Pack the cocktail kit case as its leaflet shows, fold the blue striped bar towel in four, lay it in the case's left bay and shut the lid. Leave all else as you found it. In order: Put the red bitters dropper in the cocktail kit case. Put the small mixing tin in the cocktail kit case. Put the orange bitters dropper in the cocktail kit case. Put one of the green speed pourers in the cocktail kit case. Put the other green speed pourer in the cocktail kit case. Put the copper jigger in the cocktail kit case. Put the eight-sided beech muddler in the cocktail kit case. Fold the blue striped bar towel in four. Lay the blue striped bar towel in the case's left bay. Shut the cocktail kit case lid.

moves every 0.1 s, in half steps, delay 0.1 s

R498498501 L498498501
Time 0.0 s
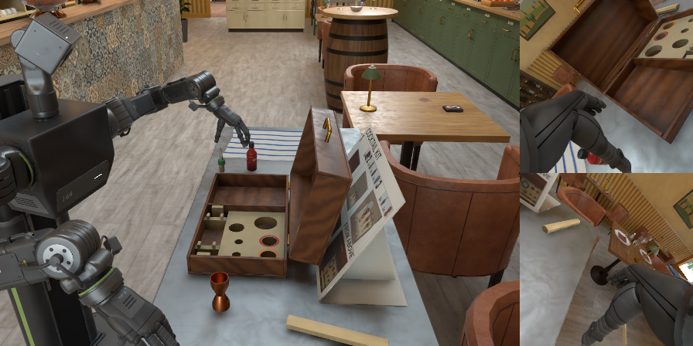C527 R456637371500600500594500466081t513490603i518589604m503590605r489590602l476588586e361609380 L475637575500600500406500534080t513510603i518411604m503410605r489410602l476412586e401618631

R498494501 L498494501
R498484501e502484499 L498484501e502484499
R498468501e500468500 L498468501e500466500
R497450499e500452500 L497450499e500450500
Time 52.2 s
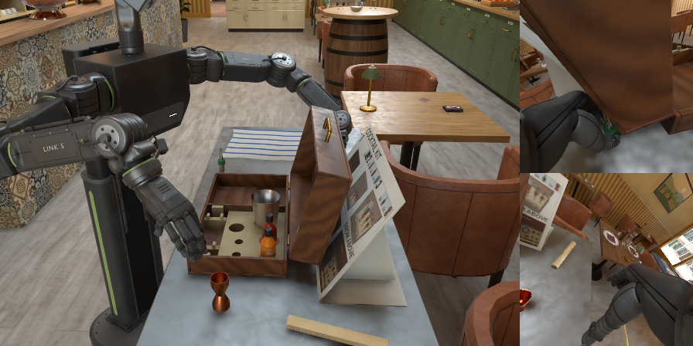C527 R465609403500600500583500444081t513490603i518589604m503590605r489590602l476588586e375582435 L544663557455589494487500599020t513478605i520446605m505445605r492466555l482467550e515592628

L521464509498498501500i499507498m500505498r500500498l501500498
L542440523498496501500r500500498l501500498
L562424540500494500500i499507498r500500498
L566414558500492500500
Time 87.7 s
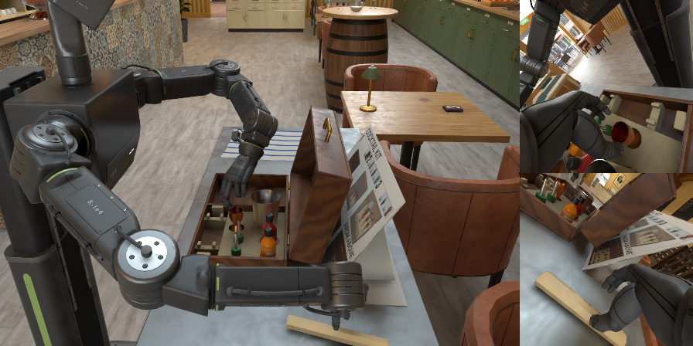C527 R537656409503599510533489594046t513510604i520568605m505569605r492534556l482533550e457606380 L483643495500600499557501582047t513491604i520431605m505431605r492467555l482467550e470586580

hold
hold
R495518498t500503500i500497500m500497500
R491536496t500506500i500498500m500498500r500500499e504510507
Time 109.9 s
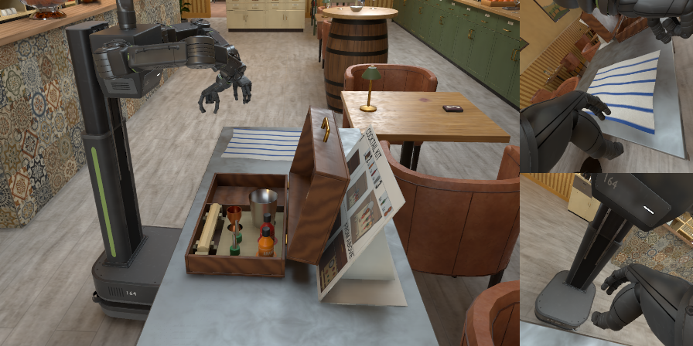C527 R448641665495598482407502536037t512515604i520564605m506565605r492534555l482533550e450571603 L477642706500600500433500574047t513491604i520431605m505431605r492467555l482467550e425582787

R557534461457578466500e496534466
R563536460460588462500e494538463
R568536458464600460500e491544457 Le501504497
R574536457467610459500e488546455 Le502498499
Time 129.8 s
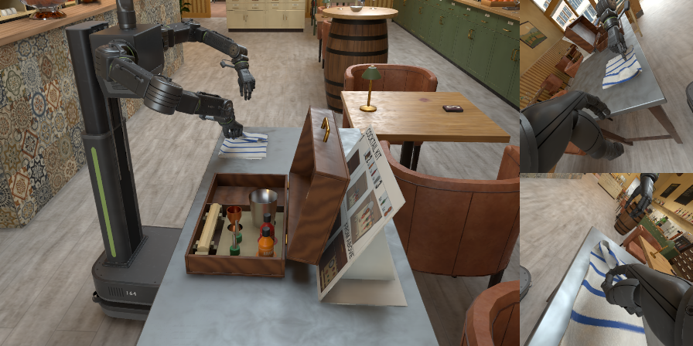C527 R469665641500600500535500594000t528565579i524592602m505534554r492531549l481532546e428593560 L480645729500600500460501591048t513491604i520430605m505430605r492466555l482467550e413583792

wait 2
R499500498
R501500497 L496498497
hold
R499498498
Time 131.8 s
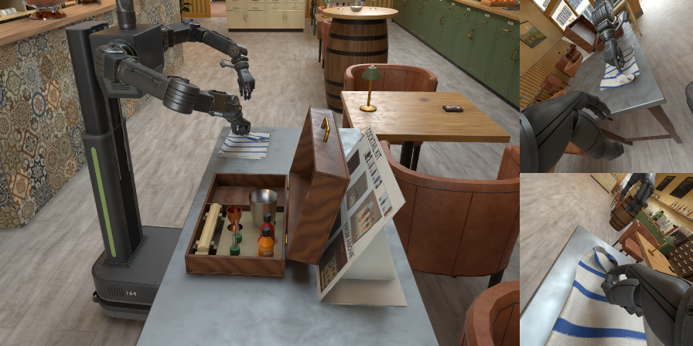C527 R477669660500600499542500591000t528565579i524592602m505534554r492531549l481532546e439598575 L479645729500600500460500591048t513491604i520430605m505430605r492466555l482467550e413583792

R539496545500504500500
R539496545500506500500
R538496548
R538498548501504497500
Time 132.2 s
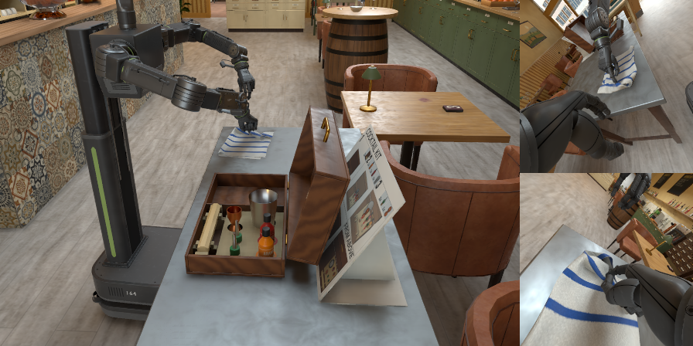C527 R484668668500600500545501589000t528565579i524592602m505534554r492531549l481532546e443599584 L479645729500600500460500591048t513491604i520430605m505430605r492466555l482467550e413583792

R539498549501504497500
R540500551
R539500554e519502571
R537496553500502500500e517500572
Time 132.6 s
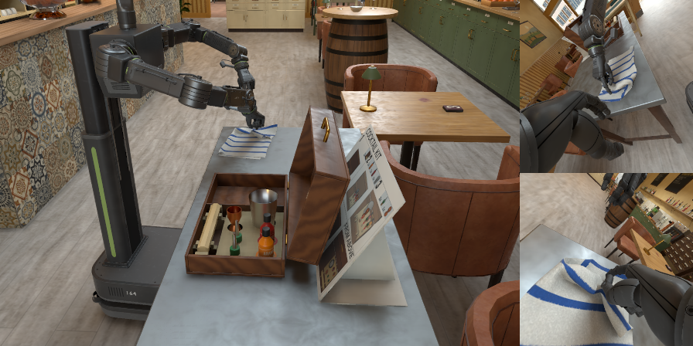C527 R491668677500600500547500588000t528565579i524592602m505534554r492531549l481532546e446601594 L479645729500600500460500591048t513491604i520430605m505430605r492466555l482467550e413583792

R532472549500500500500
R527448542501498497500
R517430532501496497500
R507430521501494497500 L496498497
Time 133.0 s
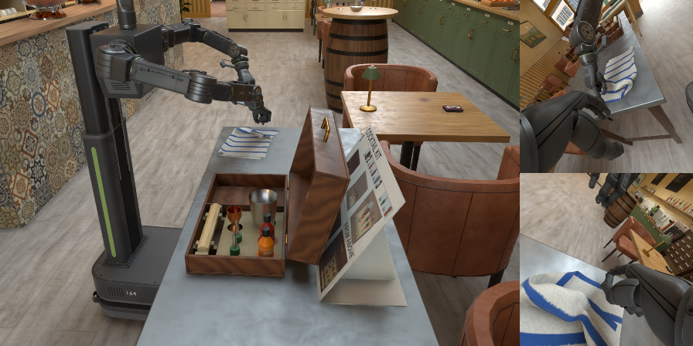C527 R497665686500600500547501588000t528565579i524592602m505534554r492531549l481532546e449599604 L479645729500600500460500591048t513491604i520430605m505430605r492466555l482467550e413583792

R500450509500496500500
R499474503
hold
hold
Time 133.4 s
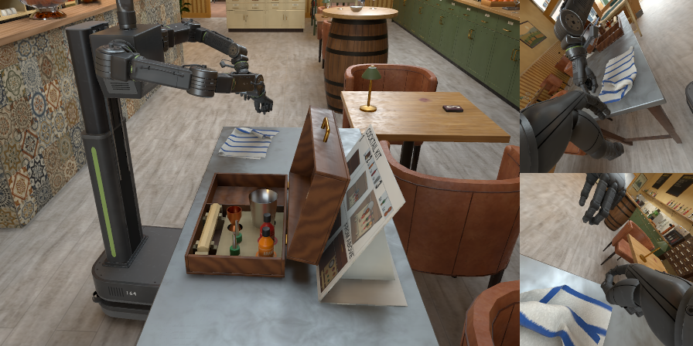C527 R499656688500600500544500590000t528565579i524592602m505534554r492531549l481532546e450595606 L479645729500600500460500591048t513491604i520430605m505430605r492466555l482467550e413583792

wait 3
R496498497
R495498498
hold
hold
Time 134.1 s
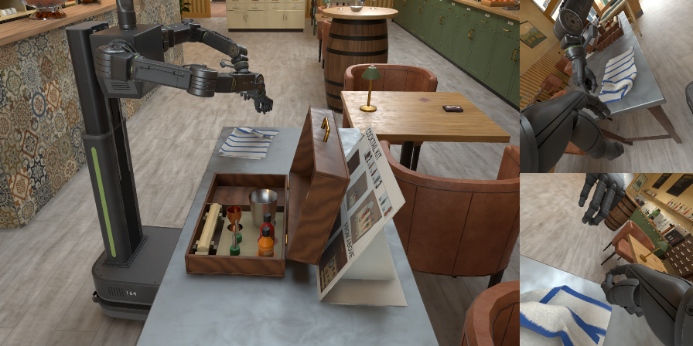C527 R499656688500600500545500590000t528565579i524592602m505534554r492531549l481532546e450595606 L479645729500600500460500591048t513491604i520430605m505430605r492466555l482467550e413583792

hold
R492500463500498500500
R487502428500494500500
R481504390502492499500e478500401
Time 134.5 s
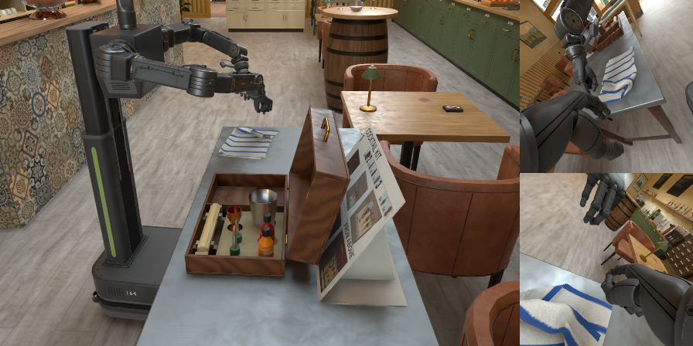C527 R498656686500600499544500590000t528565579i524592602m505534554r492531549l481532546e450595605 L479645729500600500460500591048t513491604i520430605m505430605r492466555l482467550e413583792

R475506371502490499500e470496391
R475506362500490500500
R475510362501490502500
R476520372501490502500
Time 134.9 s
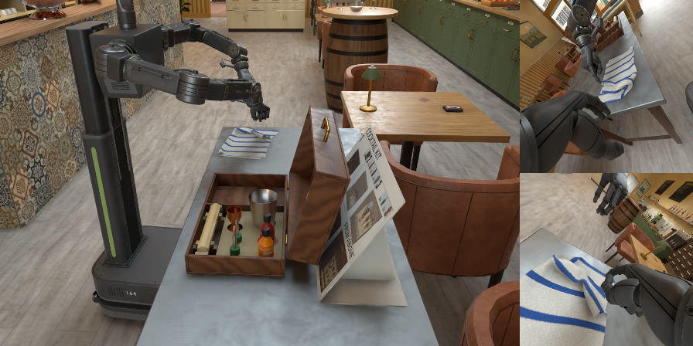C527 R495657664501600500539499592000t528565579i524592602m505534554r492531549l481532546e445595586 L479645729500600500460500591048t513491604i520430605m505430605r492466555l482467550e413583792

R479534387501488502500
R484550414498486501500
R491558444498486501500
R499552485498488501500
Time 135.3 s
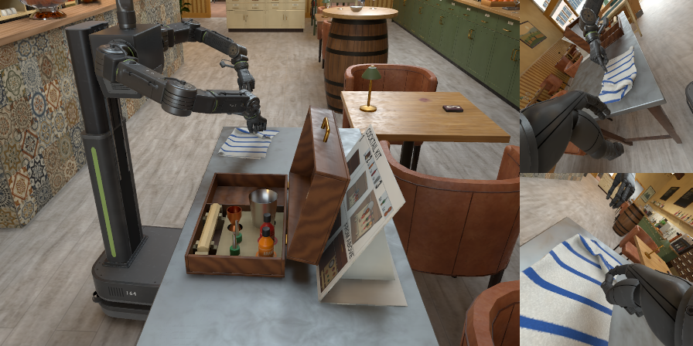C527 R492663646500600501532499595000t528565579i524592602m505534554r492531549l481532546e437599572 L479645729500600500460500591048t513491604i520430605m505430605r492466555l482467550e413583792

R502538517500492500500
R504522543e519510537
R504508555
R505500558
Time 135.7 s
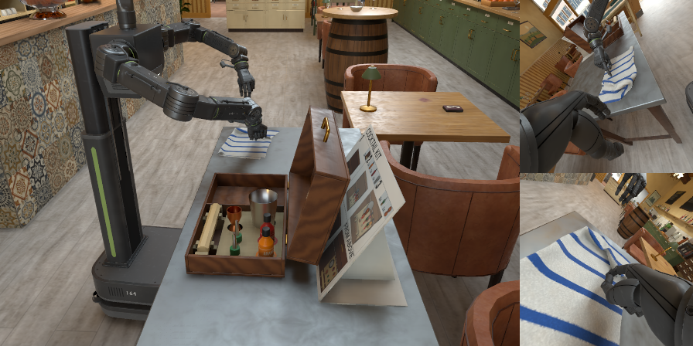C527 R492670649500600501528499596000t528565579i524592602m505534554r492531549l481532546e437604575 L479645729500600500460500591048t513491604i520430605m505430605r492466555l482467550e413583792

R505498556
R504498559
R504498559500502500500
R503498562500504500500
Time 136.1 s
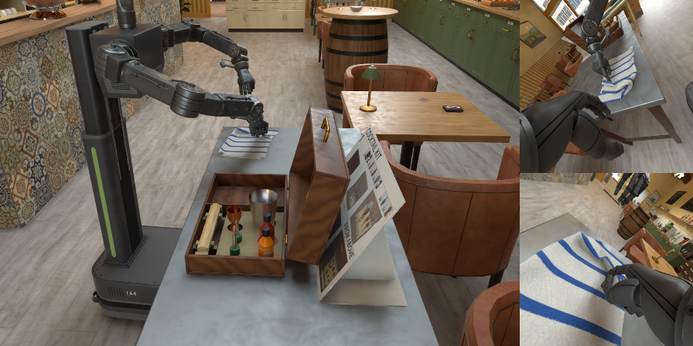C527 R493670659500600500528500596000t528565579i524592602m505534554r492531549l481532546e441604583 L479645729500600500460500591048t513491604i520430605m505430605r492466555l482467550e413583792

R504498563
R504498563501506497500e521496552
R504498563501506497500
R504498563499506498500
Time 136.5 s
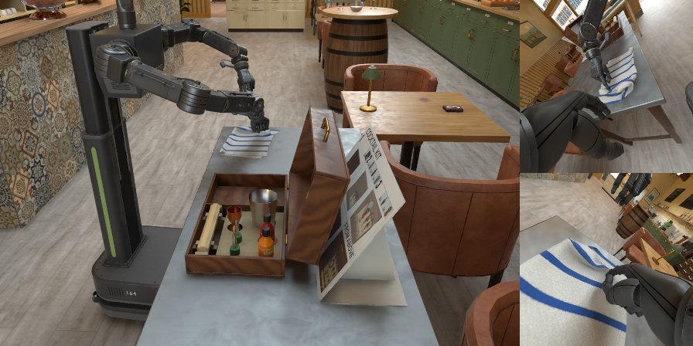C527 R495670671500600500530500595000t528565579i524592602m505534554r492531549l481532546e444604592 L479645729500600500460500591048t513491604i520430605m505430605r492466555l482467550e413583792

R506494563500506500500
R501474558500506500500
R497450551502508499500
R493434538502508499500
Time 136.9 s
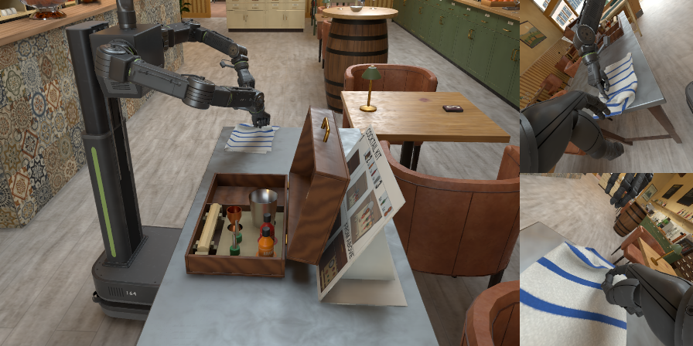C527 R496668681500600500534500594000t528565579i524592602m505534554r492531549l481532546e447603601 L479645729500600500460500591048t513491604i520430605m505430605r492466555l482467550e413583792

R491432523e512456505
R492452511500504500500
hold
hold
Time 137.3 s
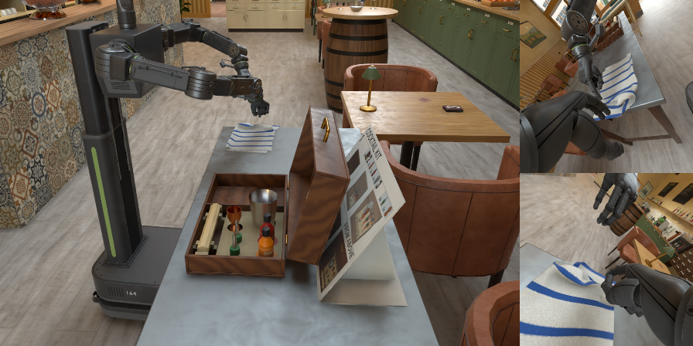C527 R495658686500600500537500593000t528565579i524592602m505534554r492531549l481532546e449596602 L479645729500600500460500591048t513491604i520430605m505430605r492466555l482467550e413583792

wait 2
Rt500499502m500500501
Rt499487513i499499501m499499511r500500501
Rt494460526i497498502m499509534l500500501
Rt490437523i496497502m500535547r500501504l501500502
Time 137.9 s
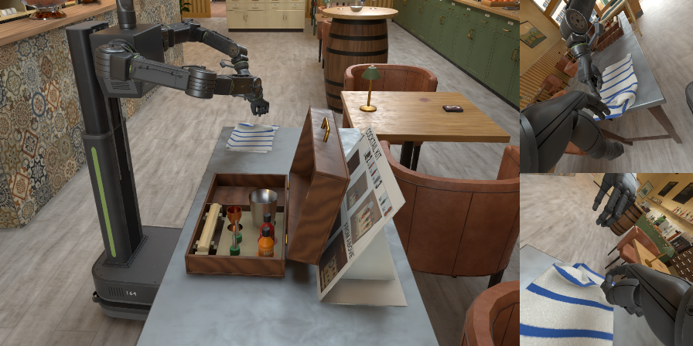C527 R495658686500600500537500593000t528563583i524592602m505533556r492531549l481532546e449595602 L479645729500600500460500591048t513491604i520430605m505430605r492466555l482467550e413583792

Rt488438512m501554539l501501503
Rt489457500m501542520l501500502
Rm501525502
Rm500511499r500501501l500500501
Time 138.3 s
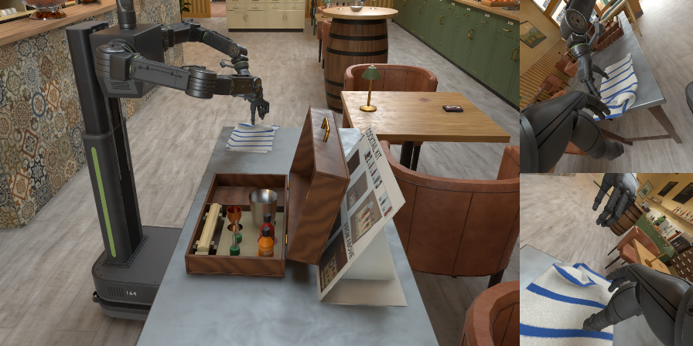C527 R495658686500600500537500593074t516497606i520590604m505578606r492532553l482532548e449596602 L479645729500600500460500591048t513491604i520430605m505430605r492466555l482467550e413583792

Rm500507499
Rt500505501i500496501m500497500r500501502l500501501 L498500496
R503498494500494500500t500511501i500489501m500489500 L495506469500508500500
R510500488500488500500t500515501i500484501m500488500 L490514433500516500500
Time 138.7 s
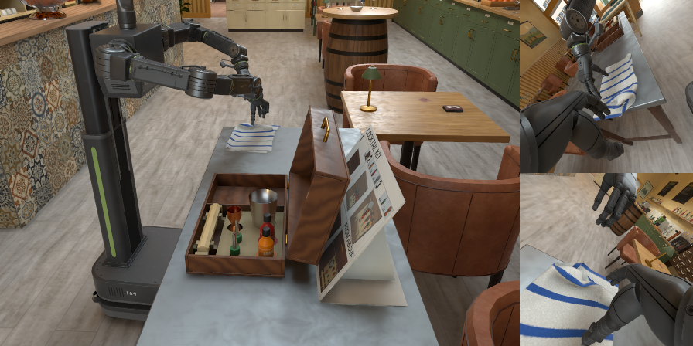C527 R495658686500600500537500593081t513491604i520589604m505588605r492533554l482532549e449596602 L479645729500600500460500591048t513491604i520430605m505430605r492466555l482467550e413583792

R515502481500480500500t500512500i500487500m500488500 L486524395502526499500
R519504476500474500500t500503500i500499500m500499500 L484530371502530499500e598506454
R525502474500472500500t500514499i500493500m500491499r500500499l500500499 L483532360500534500500
R526502473499470498500t500504500i500496500m500497500r500500501l501500500 L482532358500534500500
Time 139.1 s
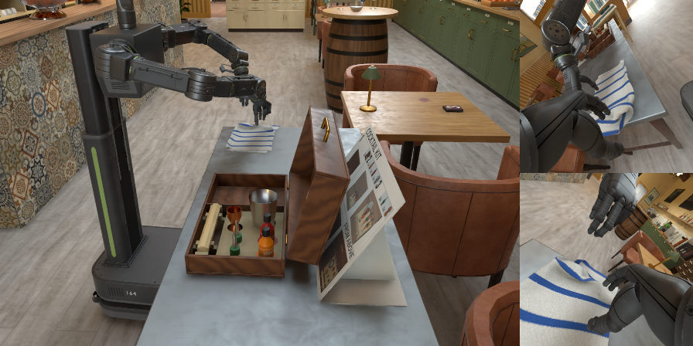C527 R497658683500600500528500596056t513505605i520574605m505574605r492533555l482533550e449598603 L478649714500600501471500596048t513491604i520430605m505430605r492466555l482467550e424584788

R523502475499472498500t500510499i500494500m500495500r500501500 L483534364500534500500
R519502476499474498500t500497500i500499500r500500501 L485534372500532500500
R515502481500478500500 L489532388498528501500e583518416
R512500485500482500500 L492528407497524499500e565518426
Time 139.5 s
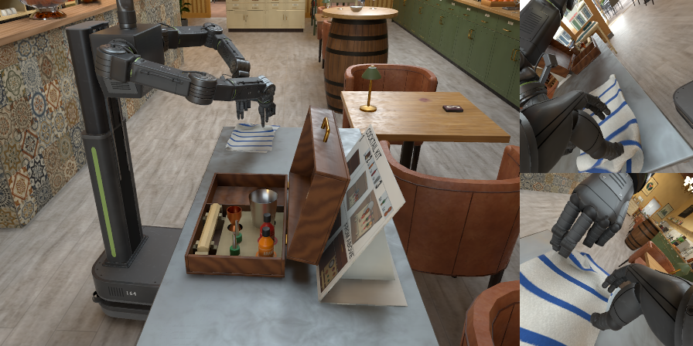C527 R502659679500600500511500599043t513513604i520569605m505570605r492534555l483533550e449601606 L475655691500600501491499600048t513491604i520430605m505430605r492466555l482467550e442587775

R506500490 L494518437499516498500
hold
hold
hold
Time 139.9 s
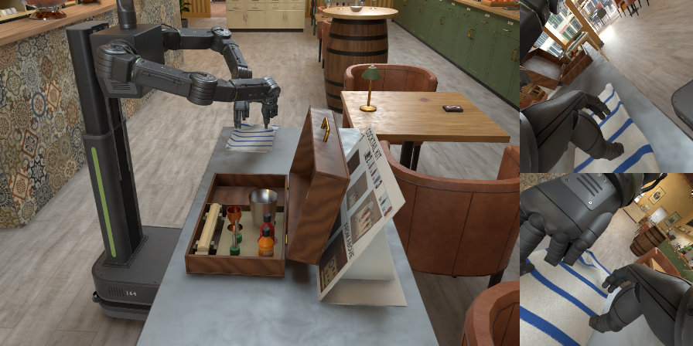C527 R504659677500600500503500600047t513509604i520569605m505569605r492533556l483533550e449602609 L475659678500600501503499600048t513491604i520430605m505430605r492466555l482467550e450589765

R496526497 L497526499
R496554497502498499500 L497554499498498501500
R495566498 L497566499
R497556499 L499554498
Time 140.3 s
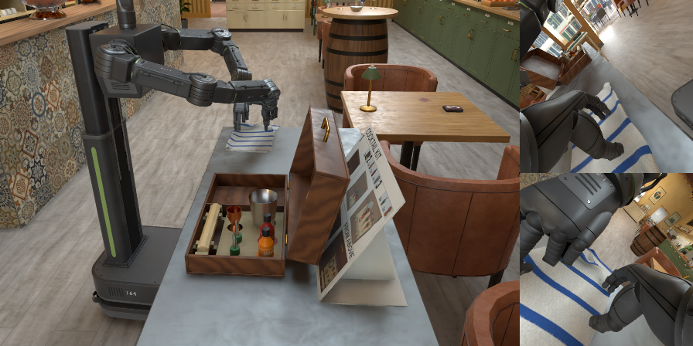C527 R504663677500600500503500600047t513509604i520569605m505569605r492533556l483533550e448604610 L475663678500600500503500600048t513491604i520430605m505430605r492466555l482467550e450591764

R497532499 L497532499
L496514497
R496502497
R496502497
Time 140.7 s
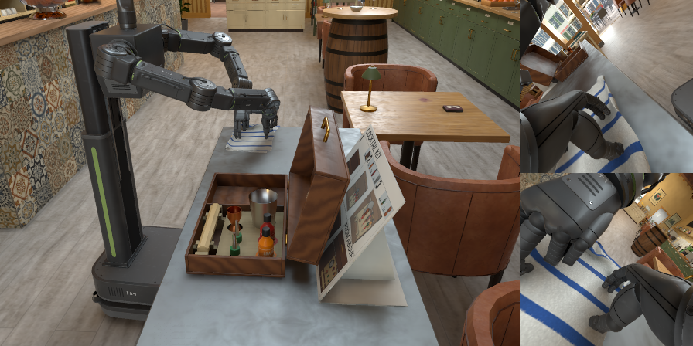C527 R504670677500600501502499600048t513509604i520569605m505569605r492533556l483533550e447608613 L475670678500600500502500600048t513491604i520430605m505430605r492466555l482467550e451595763

Rm500501500
Rt500501500i500499500m500500501 Lt500499500
Rt500505500i500495500m500496500 Lt500495500i500505500m500505500
hold
Rt500505500i500495500m500495500 Lt500495500i500505500m500505500
Rt500505500i500495500m500496500 Lt500495500i500505500m500505500
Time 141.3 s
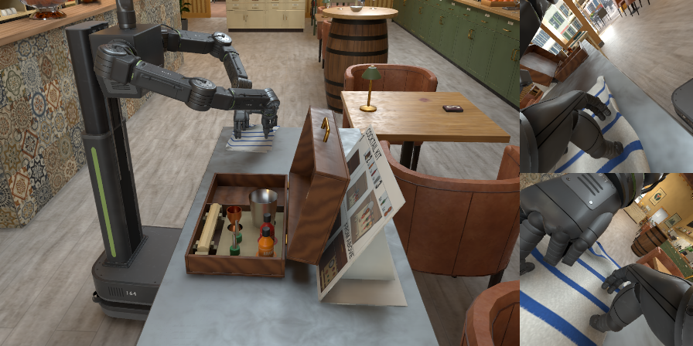C527 R504670677501600500502500600043t512511604i520566605m505566605r492533556l483533550e447608613 L475670678500600500502500600042t513489604i520433605m505434605r492466555l482467550e451595763

Ri500495500m500496500 Li500505500m500505500
Rt500505500i500495500m500496500 Lt500496500i500505500m500505500
Ri500495500m500496500 Lt500496500i500505500m500505500
Rt500505500i500495500m500496501 Lt500496500i500505500m500505500
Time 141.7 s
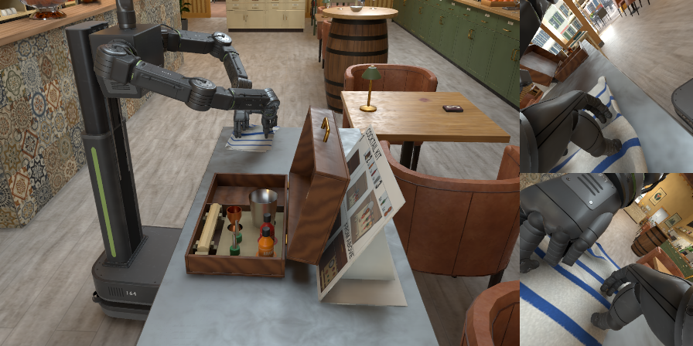C527 R504670677500600500502500600034t512514604i520561605m505562605r492533556l483533550e447608613 L475670678500600500502500600033t513485604i520439605m505439605r492466555l482467550e451595763

Ri500495500m500496501 Lt500496500i500505500m500505500
Rt500505500i500495500m500496500 Lt500495500i500505500m500505500
Rt500505500i500495500m500495500 Lt500495500i500505500m500505500
Rt500505500i500494500m500495500 Lt500495500i500505500m500505500
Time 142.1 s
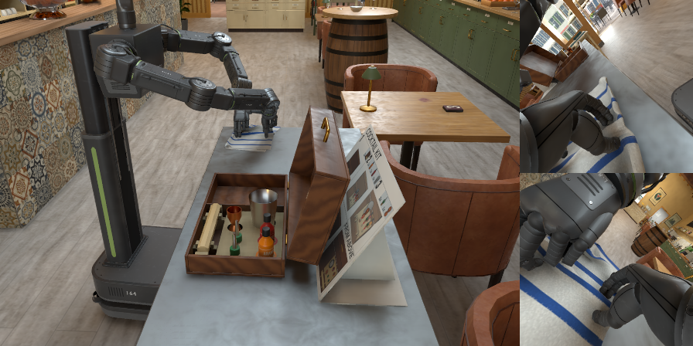C527 R504670677500600500502500600025t512518604i520555605m505556605r492533556l483533550e447608613 L475670678500600500502500600024t512482604i520444605m505444605r492466555l482467550e451595763

Rt500505500i500494500m500496500 Lt500495500i500505500m500505500
Rt500505500i500494500m500495500 Lt500494500i500506500m500505500
Rt500505500i500494500m500496500 Lt501494500i500506500m500505500
Rt500505500i500494500m500496500 Lt501494500i500506500m500505500
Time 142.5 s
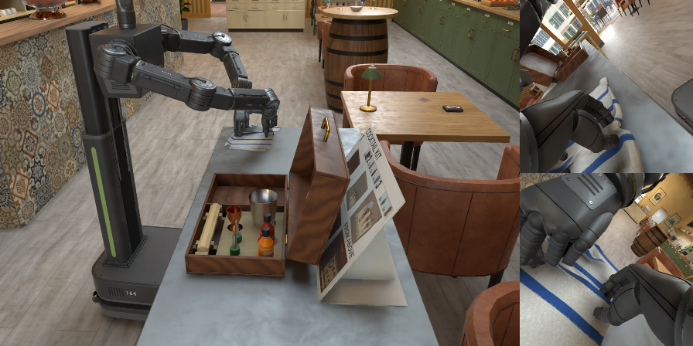C527 R504670677500600500502500600015t512523605i520549606m505551605r492533556l483533550e447608613 L475670678500600500502500600015t512477605i520450606m505450605r492466555l482467550e451595763

Rt500506500i500493499m500495500 Lt501493500i500507500m500506500
Rt500507500i500492498m500495500 Lt501493499i500507499m500506499
Rm500495500 Lt501492499i500507498m500507499
Rt500502499m500495500 Lt501494499i499503499m500503499
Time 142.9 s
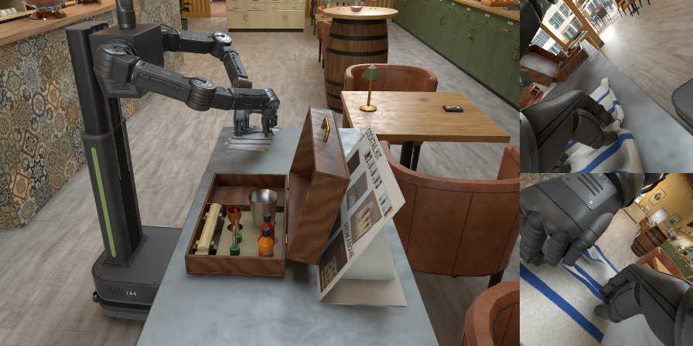C527 R504670677500600500502500600006t513525605i521543606m505545605r492533556l483533550e447608613 L475670678500600500502500600006t512474605i520456606m505454606r492466555l482467550e451595763

Rm500494500 Lt503479493i497509496m499509495r500500499l500500499
Rm500494499 Lt505465484i494515493m498515491r500500497l500500498
Rt501516496i497495498m500496497r500500499 Lt507460477i493519490m498518488l501500498
Rt502530489i495490495m499491493r500500498l500500498 Ll501500498
